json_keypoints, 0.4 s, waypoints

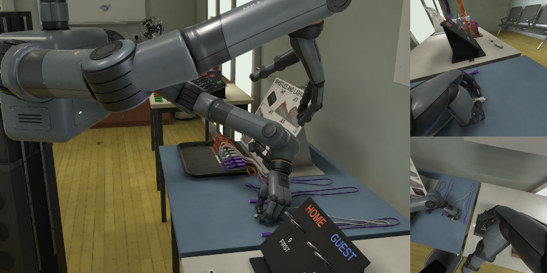R 589 -138 385, -62 24 -75, 78 15 -61, 96, tips 17 -13 122, 29 106 123, 6 107 125, -18 107 121. L 548 67 1, -44 -12 -89, -41 91 8, 0, tips 17 -33 108, 25 -55 109, 6 -44 75, -13 -40 67. Base. Camera 597 -975 558, -18 94 -30, 98 18 -1
{"right": {"points": [663.4, -166.0, 474.7, 543.3, -146.1, 420.5, 633.9, -129.1, 350.1], "thumb": [16.8, -12.7, 121.9], "index": [29.1, 106.0, 123.5], "middle": [5.6, 106.9, 124.6], "ring": [-18.0, 106.8, 121.1]}, "left": {"points": [600.6, 81.8, 107.5, 543.7, 76.4, 1.6, 551.9, 58.3, -0.1], "thumb": [16.9, -32.8, 107.9], "index": [24.6, -55.0, 109.5], "middle": [5.6, -43.7, 74.7], "ring": [-13.1, -40.5, 66.7]}, "base": [0.0, 0.0, 0.000]}

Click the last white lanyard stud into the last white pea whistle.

{"right": {"points": [663.8, -165.9, 474.2, 543.7, -146.0, 420.0, 634.3, -129.0, 349.6], "thumb": [16.8, -12.6, 122.0], "index": [29.1, 105.9, 123.5]}, "left": {"points": [600.7, 85.3, 135.5, 543.1, 80.2, 29.8, 551.4, 61.9, 28.1], "thumb": [18.0, -36.9, 105.7], "index": [24.6, -50.5, 106.6], "middle": [5.6, -43.8, 69.7], "ring": [-13.2, -40.5, 61.7]}}
